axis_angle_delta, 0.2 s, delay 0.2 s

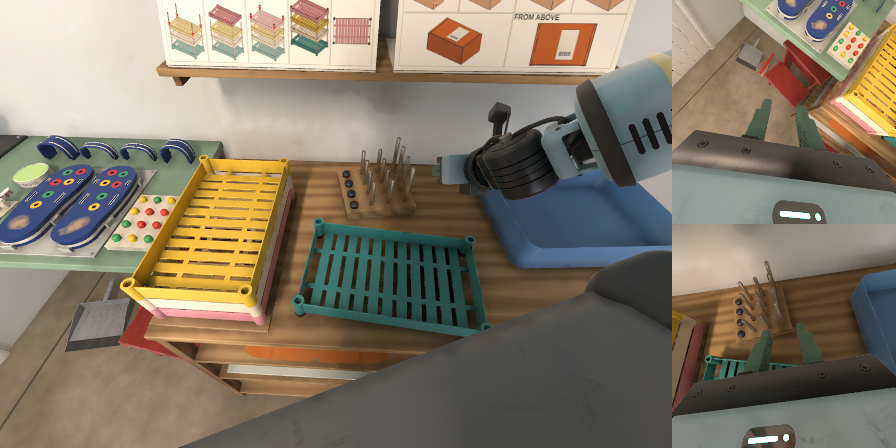R 519 -390 240, 74 -18 -65, -24 -97 0, 35. L 367 492 328, 61 5 -79, 8 -100 0, 35. Base. Head -19 50. Camera 161 -26 609, 61 -20 -76, -32 -95 0

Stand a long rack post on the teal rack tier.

right position: 0.1 0.1 0.0; rotation: -0.87 0.01 0.49 0.1
left position: 0.1 0.1 -0.1; rotation: -0.40 0.91 0.15 0.1
base: 0.2 -5.5 4.4
